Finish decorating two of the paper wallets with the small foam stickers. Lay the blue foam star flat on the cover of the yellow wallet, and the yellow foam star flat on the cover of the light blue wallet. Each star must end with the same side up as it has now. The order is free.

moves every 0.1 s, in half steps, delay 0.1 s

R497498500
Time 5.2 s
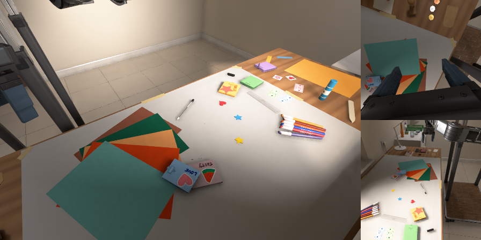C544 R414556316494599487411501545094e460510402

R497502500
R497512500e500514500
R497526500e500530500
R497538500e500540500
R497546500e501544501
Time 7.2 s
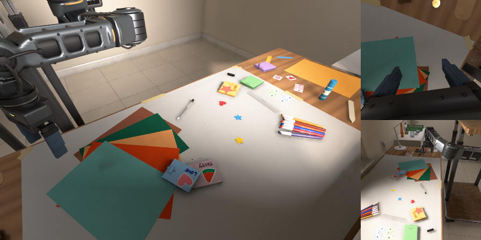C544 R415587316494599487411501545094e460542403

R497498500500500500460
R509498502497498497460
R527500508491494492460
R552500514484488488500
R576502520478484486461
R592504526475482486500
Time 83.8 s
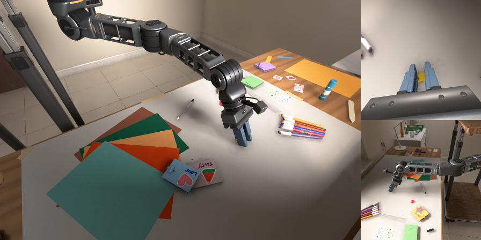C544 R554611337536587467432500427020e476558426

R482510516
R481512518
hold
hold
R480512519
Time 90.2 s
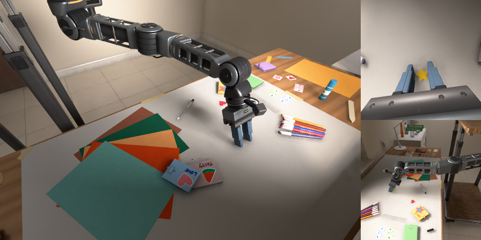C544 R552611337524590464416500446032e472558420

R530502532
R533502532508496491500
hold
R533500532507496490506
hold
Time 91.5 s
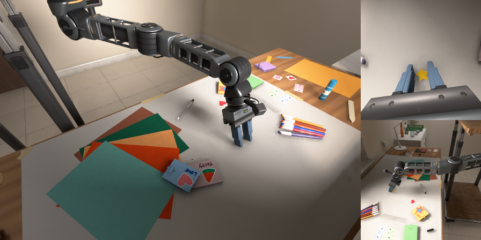C544 R552611337524590464416500446032e472558420

hold
R536500535508494488500
R537500536
hold
hold
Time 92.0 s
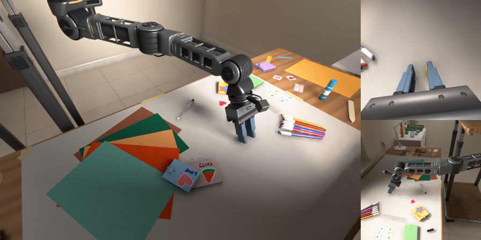C544 R556611340527590466417504444028e473558421

R509502511
R501502501501500499490
R500502500501500499490
hold
hold
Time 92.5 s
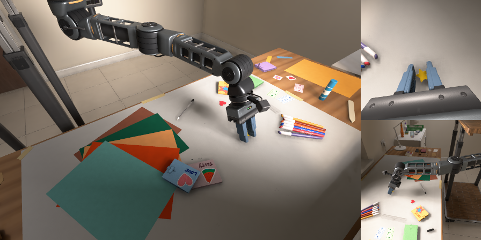C544 R557611341529590467418506443026e473558420

R500502500499500501500
R497496500500500500509
hold
hold
hold
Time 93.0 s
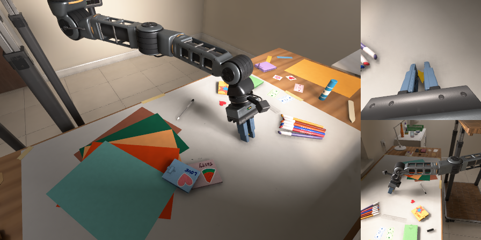C544 R557611341529590467418506443018e473558420

hold
hold
hold
R499494499499500501497
R499492499496500504500
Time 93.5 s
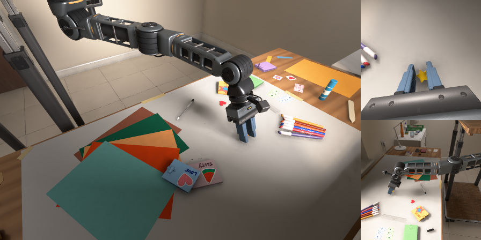C544 R557611341528590467418505443027e472558419

R499488501495500506500
R499486501495500506500
R497484500
R497482500
R499478501
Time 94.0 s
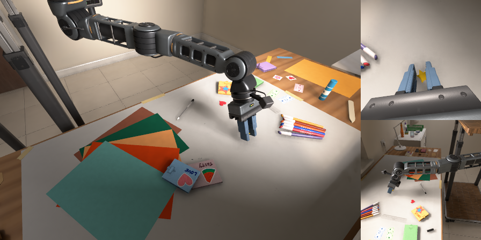C544 R557608341525590464418500443024e471556416

R497478500
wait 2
R497496500
hold
R497494500
R491488495
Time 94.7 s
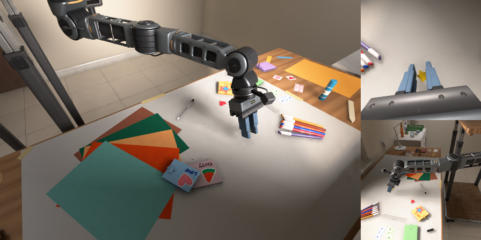C544 R557606341525590464418500443024e470555416

R481480488
R469472480
R459468471
R445472459
R434478451499500499500
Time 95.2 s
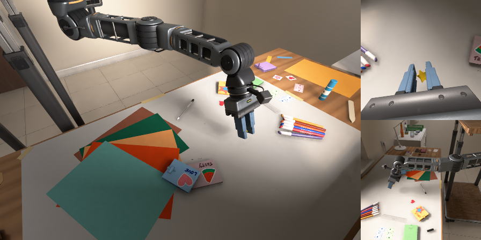C544 R550601335525590464418500443024e474552422

R428484446497500497500
R426488444497500497500
R425494443497500497500
R425496443498500496500
R425496443497500497500
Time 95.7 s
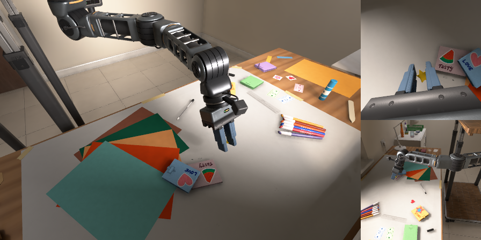C544 R530599320527589462418501443024e473550422

R426498444497502497500
R431500448
R437502454499500499500
R447502460
R456504468
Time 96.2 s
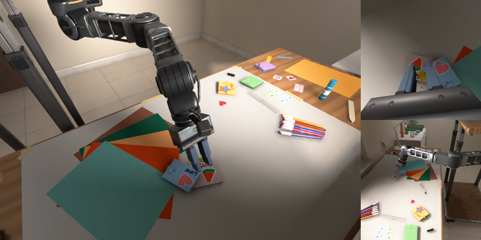C544 R512600306529587461418502443024e469550415

R468502476
R477502484
R485500492
hold
hold
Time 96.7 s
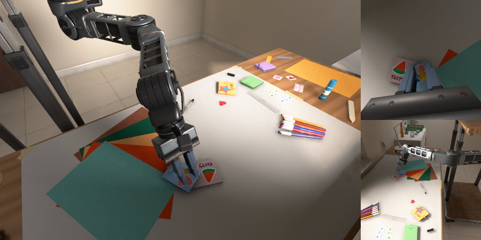C544 R506601301529587461418502443024e468550412

R496502502
R496510502
R496512502
R497508500
R497506500
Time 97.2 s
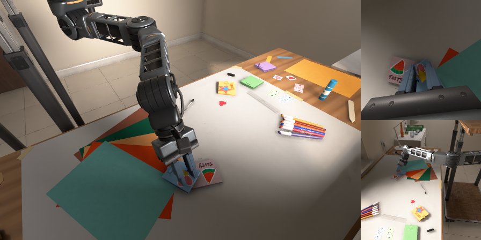C544 R505604301529587461418502443024e468551412

R497506500
R499506501
R499504501
R497504500
R497502500
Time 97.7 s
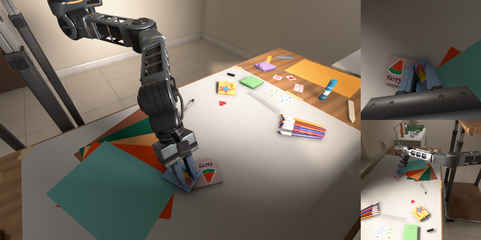C544 R505606301529587461418502443024e468553412

hold
hold
hold
hold
hold
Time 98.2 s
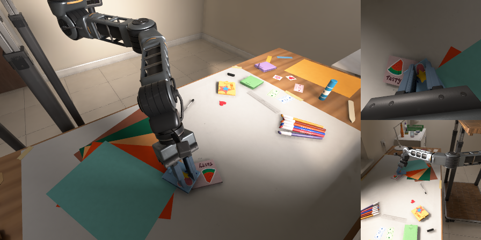C544 R505606301529587461418502443024e468553412

hold
R497496500
R497492500500500500504
hold
R497494500499500499507
hold
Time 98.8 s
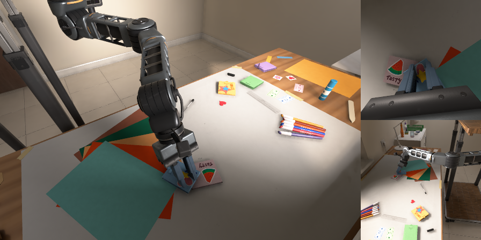C544 R505606301529587460418502443024e468552412

hold
hold
R499496501500500500506
hold
hold
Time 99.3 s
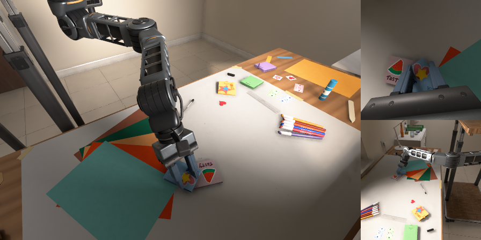C544 R505606301529587460418502443037e468552413

hold
hold
hold
R497490500
R497486500
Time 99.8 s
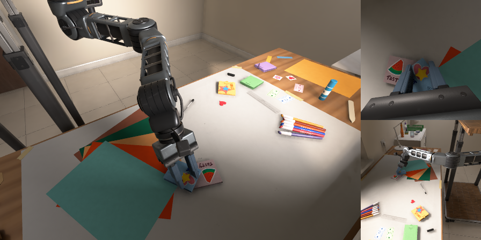C544 R505606301529587460418502443037e468552413

R497486500
R497488500
R497490500
hold
R497496500501500499475
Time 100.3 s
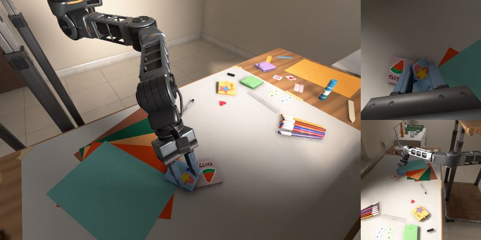C544 R505604301529587460418502443037e468551413

hold
R497496500500500500500
hold
hold
hold
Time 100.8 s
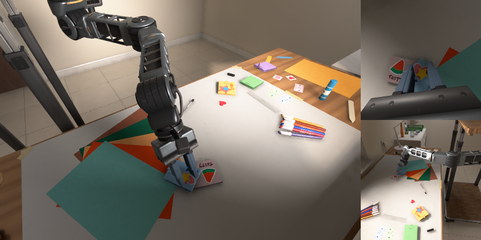C544 R505604301529587461418502443022e468551412

hold
hold
hold
R499500501
R499504501
R497506500
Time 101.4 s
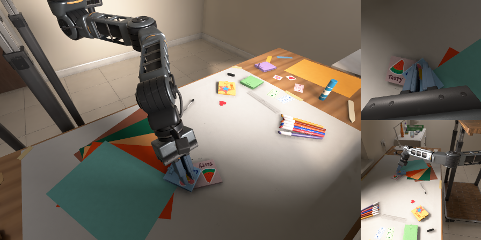C544 R505605302529587461418502443012e468552413

R497504500
R497502500
R497502500
R497500500
hold
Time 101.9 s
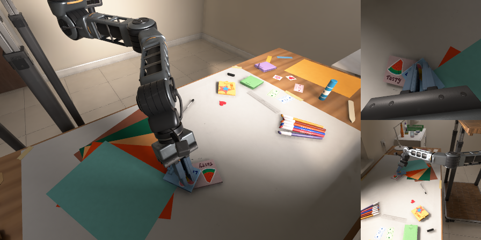C544 R505606301529587460418502443012e468552412

hold
R499492501
R499484501500500500534
R497476500
R497470500
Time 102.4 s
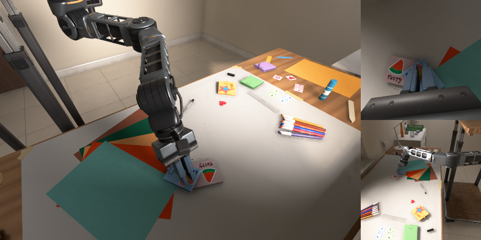C544 R505604302529587461418502443012e468551413

R499466499
R499466499
R497478500
R497490500
hold
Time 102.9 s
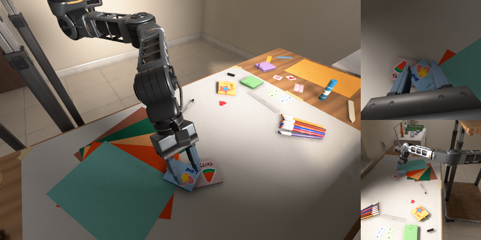C544 R505598301529587461418502443046e468548412

hold
R494470503
R492444509499500499500
R481430524496500496500
R472432537493500493500
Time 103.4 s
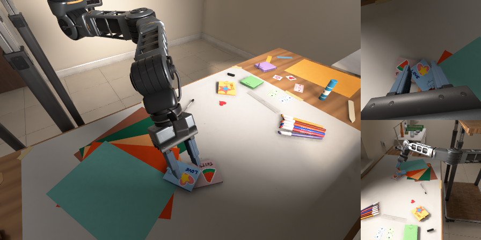C544 R503589304530586459418502443046e470543416

R471442538493500493500
R476460530493500496500
R487478515
R495492506
R496496502
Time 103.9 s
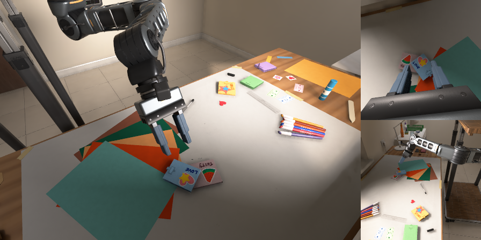C544 R499580310533583455418502443046e473537426

hold
R497496500
hold
hold
hold
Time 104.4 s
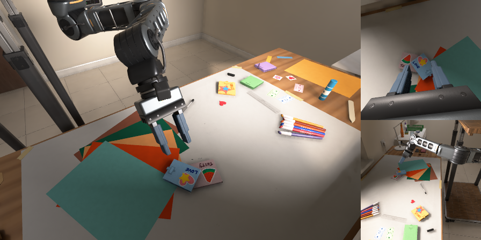C544 R499580310533583455418502443046e473537426

hold
hold
hold
hold
hold
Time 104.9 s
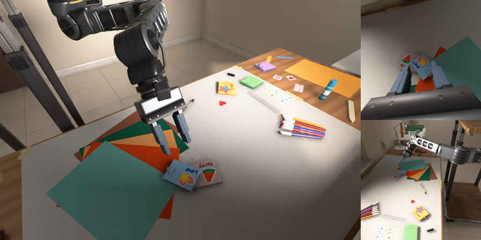C544 R499580310533583455418502443046e473537426

done
